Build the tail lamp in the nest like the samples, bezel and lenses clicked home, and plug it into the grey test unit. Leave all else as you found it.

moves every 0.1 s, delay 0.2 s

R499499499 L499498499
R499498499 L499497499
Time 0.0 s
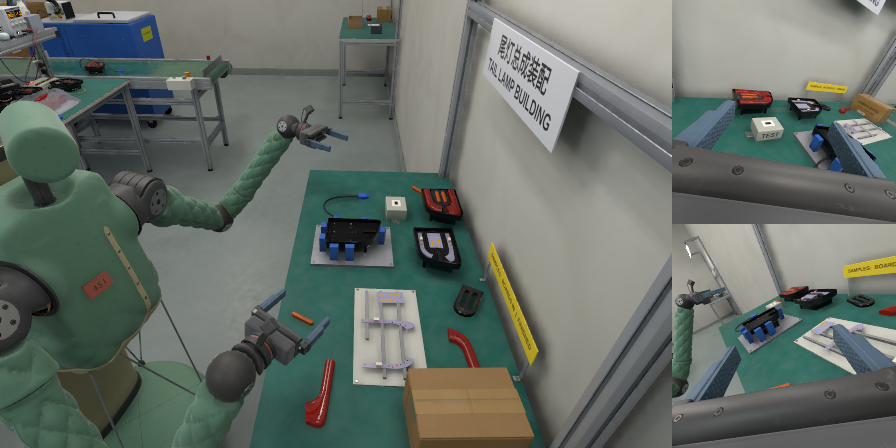C535 R483664406555507583582513444110e388764335 L503649581585507448448495415110e377741600

R499495499e501497501 L498494499e501497500
R498491500e501493502 L498491500e501493500
R498488500e500489502 L498488500e500489500
R499486499e500487501 L499485499e500487500
R499483499e500484501 L499482499e501484500
R499479499e501481501 L499479499e501481500
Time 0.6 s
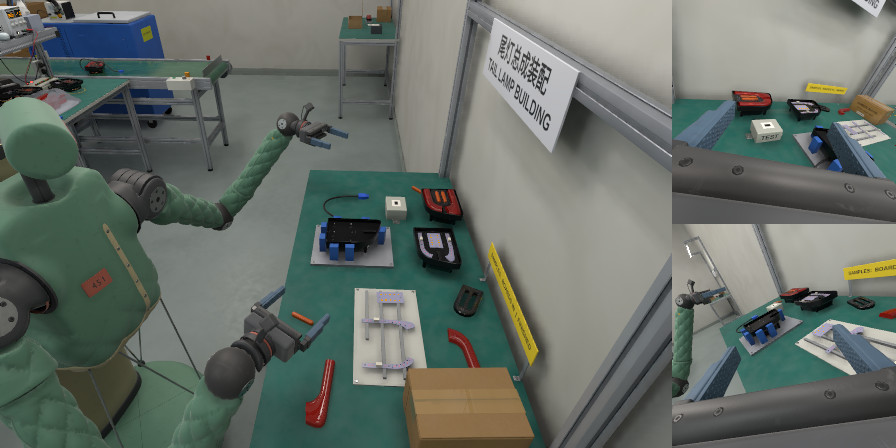C535 R483660406555507583582513444110e388760335 L503645582585507448448495415110e377737600

R499477499e502478501 L498476499e502479500
R499474499e504476500 L498473499e503476502
R498473499e505476500 L499472499e503475503
R498476500e503479501 L499476499e502478501
R499477500e502479501 L499476499e501479500
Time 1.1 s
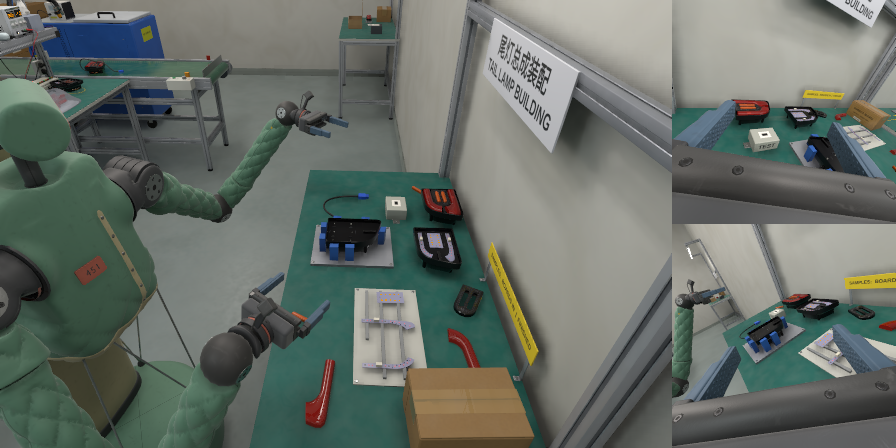C535 R483648405555507583582513444110e389748335 L503633581585507448448495415110e377725601

R499478499e501479501 L498477500e501479500
R499479499e501480501 L498478500e501480500
R498480499e500481502 L499480499e501481499
R499479499e501480502 L499479499e501480500
R499479499e501480502 L498478499e501480500
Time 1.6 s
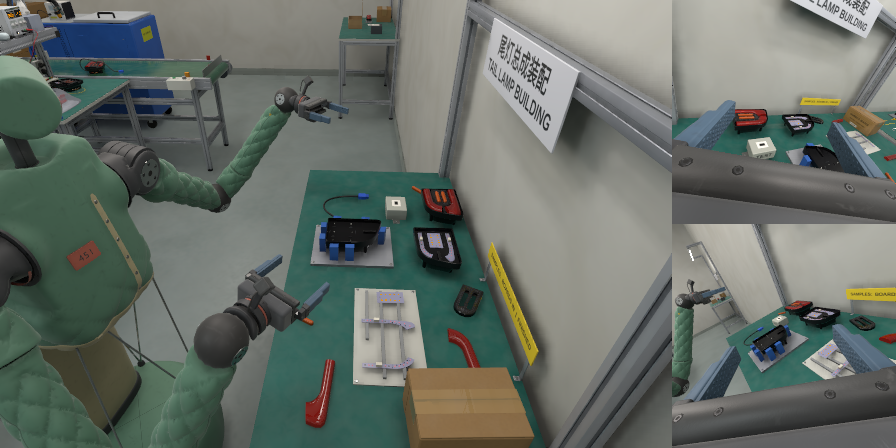C535 R483637406555507583582513444110e389737335 L503622582585507448448495415110e377714601

R499478499e501479501 L498477499e501479500
R498478499e500479501 L499477499e501479500
R498477499e501479501 L499477499e501478500
R499478500e501479502 L498478499e501479500
R499477500e502479502 L498477499e501479500
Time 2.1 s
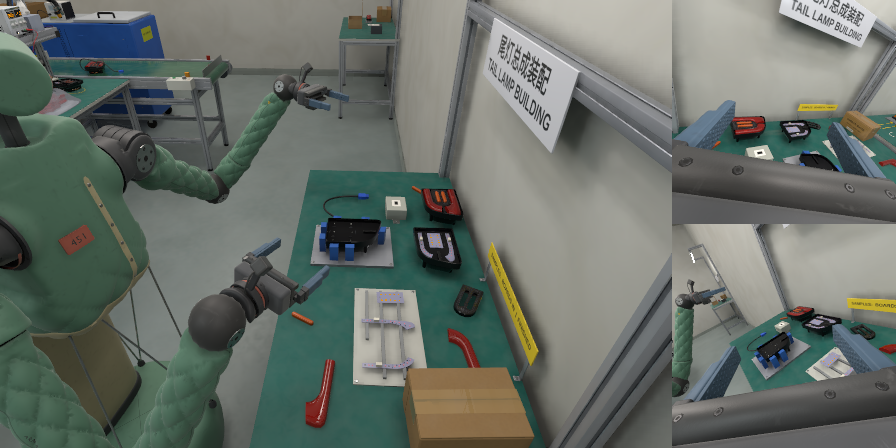C535 R483626406555507583582513444110e389726335 L503611581585507448448495415110e377703601

R499478499e501479501 L499476499e501478500
R498479499e500479501 L499477499e501479500
R498477499e502478501 L498476499e501478500
R498477499e502479502 L498477500e501479500
R499477499e501479502 L498477500e501479500
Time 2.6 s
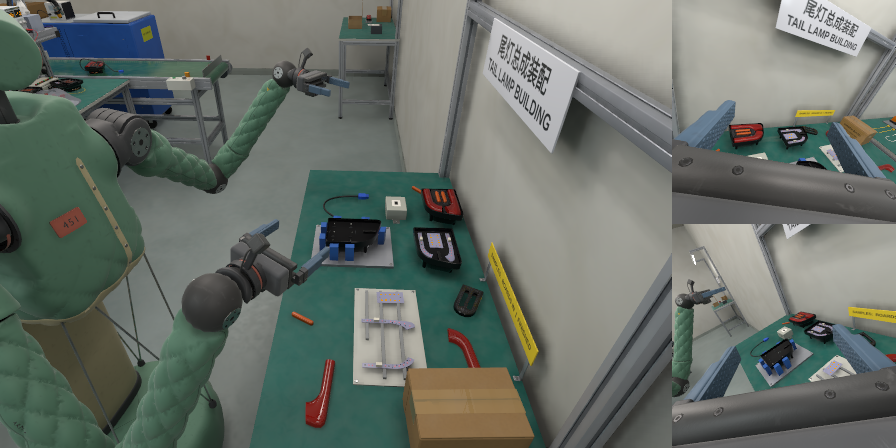C535 R483614406555507583582513444110e389714335 L503599581585507448448495415110e377691601

R499478499e501479501 L499478499e501479500
R499477499e502478501 L499477499e501478500
R498477499e502478501 L498476499e502478500
R498478499e501479502 L498477499e501479500
R498477499e502479502 L498476499e501478501
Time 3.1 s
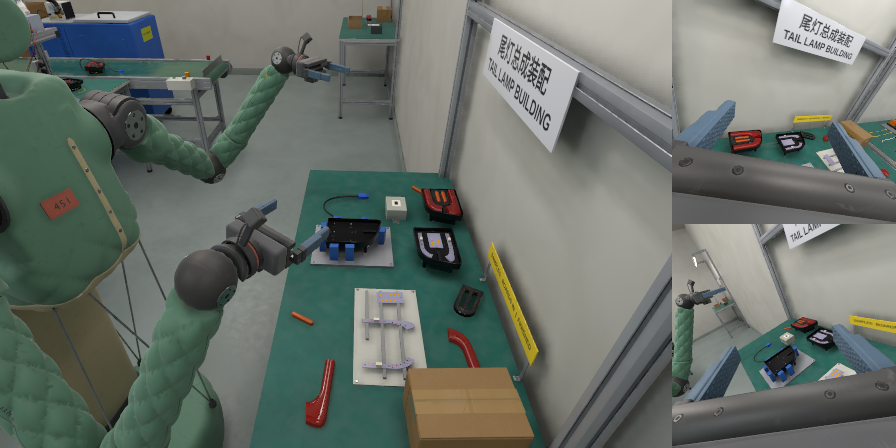C535 R483603406555507583582513444110e389703335 L503588582585507448448495415110e377680601

R499479499e501480502 L498478499e501479500
R499479499e501479502 L499478499e502479500
R499478499e501479501 L499477499e502479500
R498477499e502478501 L498476499e502478500
R498476499e503478501 L498476499e501478501
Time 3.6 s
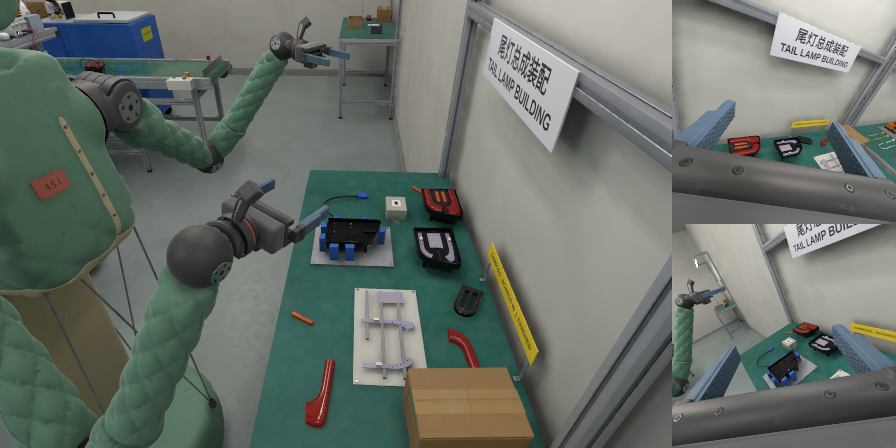C535 R483592406555507583582513444110e389691335 L503576582585507448448495415110e377668601

R498477499e502479502 L498477499e501478500
R498478499e501479502 L498477499e501478500
R498478499e502479502 L498477499e502478500
R499477499e502478502 L498477499e502478500
R499478499e502479502 L499478499e502479500
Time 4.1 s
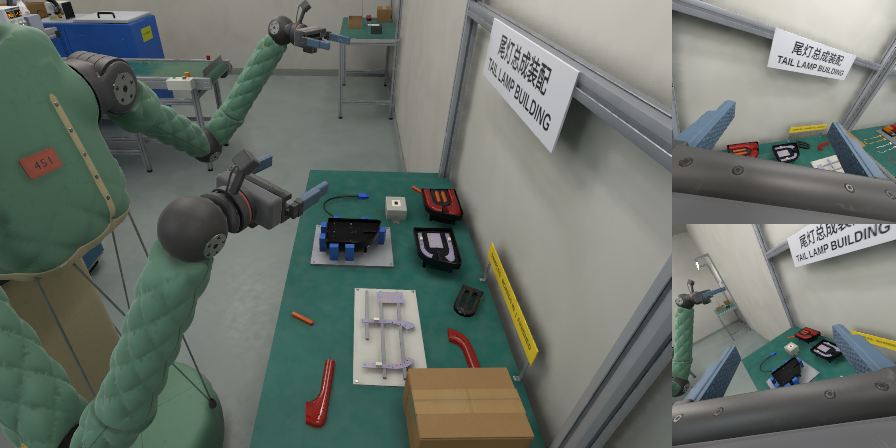C535 R483580406555507583582513444110e389680335 L503565582585507448448495415110e377657601

R498478499e502479501 L499477499e502479500
R498479499e501480501 L498478499e501479500
R499480499e500480502 L498480499e500480499
R498484499e497482503 L498483499e499482498
R498487499e499486503 L498486499e500486498
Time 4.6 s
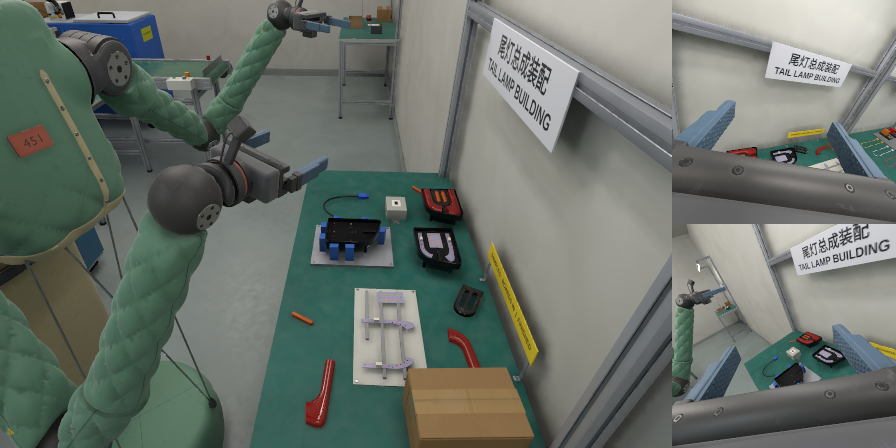C535 R483569406555507583582513444110e388669335 L503554582585507448448495415110e377646601

R498490499e501490502 L498489499e502490500
R499493499e503494502 L499493499e502494501
L499495499
hold
hold
